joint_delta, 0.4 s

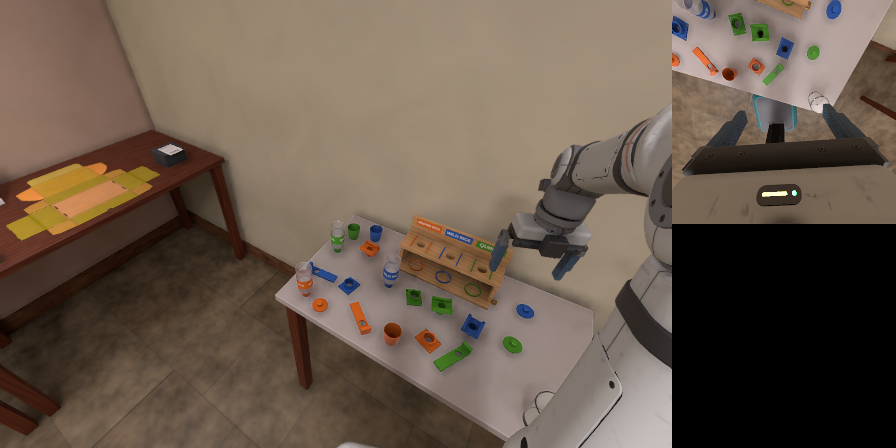R joints 17 9 112 0 59 -17, 477 -129 393, 0 0 -100, 0 -100 0, 110. Torso joints 576. Base. Camera 3 168 856, 75 14 -65, 19 -98 0

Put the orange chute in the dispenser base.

R502500501500500498500 B566500485
